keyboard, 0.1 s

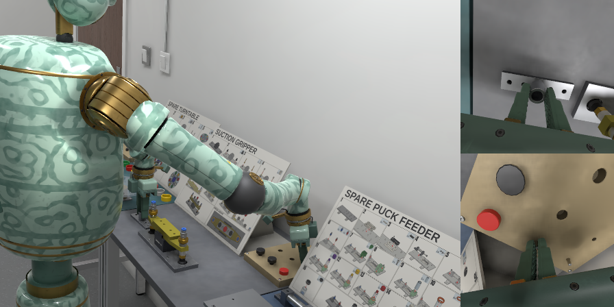R 253 706 1331, 24 97 -4, 15 0 99, 5. L -226 707 1596, 0 100 0, 52 0 -86, 23. Base. Camera 741, 2 30 96, 100 -7 0

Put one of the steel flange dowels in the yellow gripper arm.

R> x5 L> x10
